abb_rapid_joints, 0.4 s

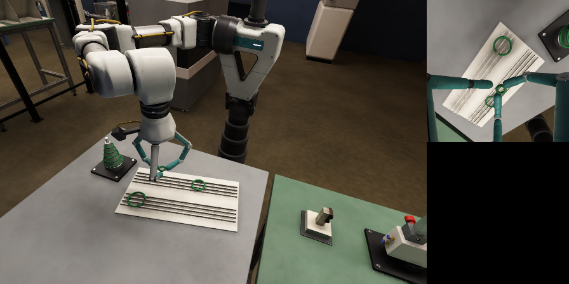R joints 94 29 -84 85 -91 96 31, 570 -52 82, 0 0 -100, -91 -41 -1, 22, tips 0 -17 166, 15 8 167, -15 9 167. Torso joints 298. Camera 888 195 530, -73 -26 -63, -39 92 8
MoveAbsJ [94.2,29.2,-83.5,85.3,-91.3,96.1,31.5], vmax, fine, tool0;
g_MoveTo 21.5;
Set_thumb [0.0,-17.0,166.5];
Set_index [15.2,8.2,167.2];
Set_middle [-15.0,8.5,167.1];
Set_torso [297.9];

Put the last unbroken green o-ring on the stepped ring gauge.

MoveAbsJ [95.6,43.2,-81.6,90.8,-89.4,99.3,23.3], vmax, fine, tool0;
g_MoveTo 19.8;
Set_thumb [0.0,-16.8,166.4];
Set_index [13.9,7.9,166.8];
Set_middle [-14.4,8.7,165.9];
